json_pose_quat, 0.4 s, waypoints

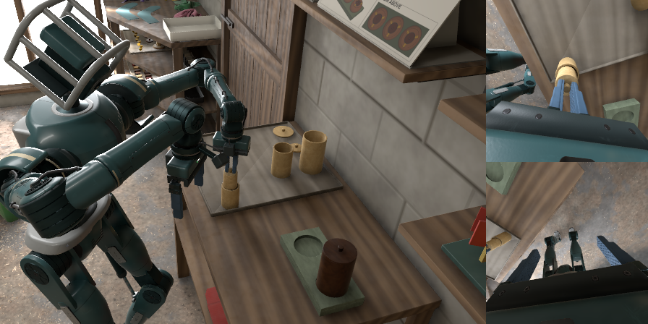R 397 -126 357, 0 0 -100, 0 -100 0, 110. L 372 268 155, 0 0 -100, 100 9 0, 13. Base. Camera 720 -853 1024, -22 78 -58, 96 29 4
{"right": {"position": [0.397, -0.126, 0.357], "rotation": [0.000, -1.000, 0.000, 0.000], "gripper": 0.110}, "left": {"position": [0.372, 0.268, 0.155], "rotation": [0.000, -0.676, -0.737, 0.002], "gripper": 0.013}, "base": [0.000, 0.000, 0.000]}

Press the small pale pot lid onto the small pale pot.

{"left": {"position": [0.373, 0.267, 0.100], "rotation": [0.000, -0.675, -0.737, 0.001], "gripper": 0.000}}
